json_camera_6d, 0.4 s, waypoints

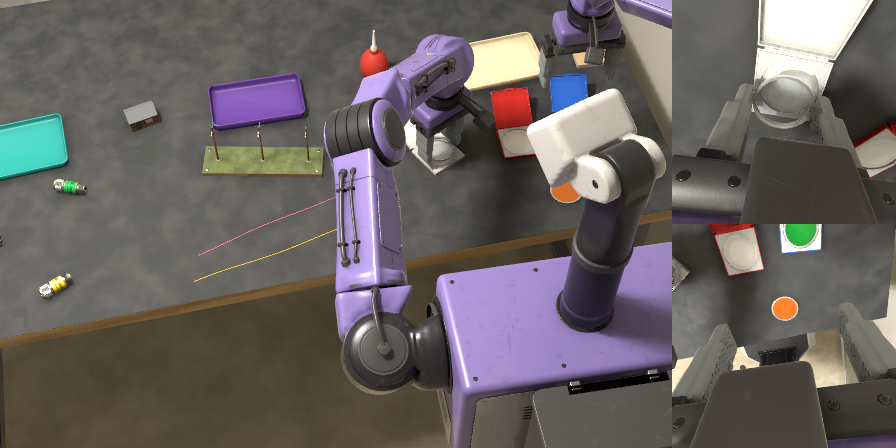R 385 -241 1791, 4 57 82, 99 -14 5, 94. L 179 -137 1939, 4 58 82, 80 -51 33, 53. Camera 1558, -4 -57 -82
{"right": {"position": [0.385, -0.241, 1.791], "rotation": [-0.143, -0.810, 0.569, 0.989, -0.139, 0.052], "gripper": 0.094}, "left": {"position": [0.179, -0.137, 1.939], "rotation": [-0.605, -0.637, 0.477, 0.795, -0.511, 0.327], "gripper": 0.053}}

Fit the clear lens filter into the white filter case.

{"right": {"position": [0.385, -0.241, 1.790], "rotation": [-0.143, -0.810, 0.569, 0.989, -0.138, 0.052], "gripper": 0.094}, "left": {"position": [0.179, -0.138, 1.944], "rotation": [-0.605, -0.640, 0.473, 0.795, -0.515, 0.320], "gripper": 0.047}}
